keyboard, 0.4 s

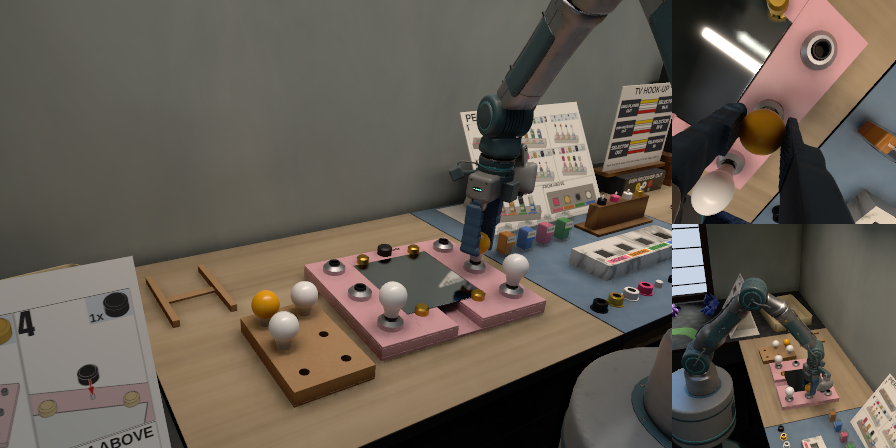R 302 437 956, -1 100 0, 67 0 75, 42. Base. Camera 514, 1 39 92, 100 -4 0

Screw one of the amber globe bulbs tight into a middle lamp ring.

> s1 z12
